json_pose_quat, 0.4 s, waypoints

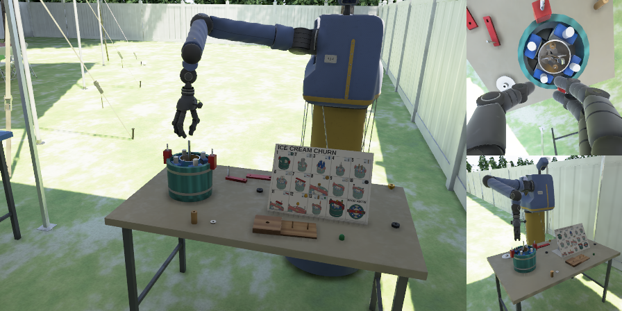R 775 -612 284, 5 -4 -100, 95 -32 6, 34, tips 0 -29 177, 15 27 178, -15 28 178. Base. Camera 2351 191 822, -88 -32 -35, -34 94 1
{"arm": {"position": [0.775, -0.612, 0.284], "rotation": [0.031, 0.811, 0.584, 0.006], "gripper": 0.034, "thumb": [0.000, -0.029, 0.177], "index": [0.015, 0.027, 0.178], "middle": [-0.015, 0.028, 0.178]}, "base": [0.000, 0.000, 0.000]}

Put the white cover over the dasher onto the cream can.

{"arm": {"position": [0.628, -0.652, 0.221], "rotation": [0.016, 0.667, 0.745, 0.009], "gripper": 0.035, "thumb": [0.000, -0.030, 0.177], "index": [0.015, 0.028, 0.178]}}
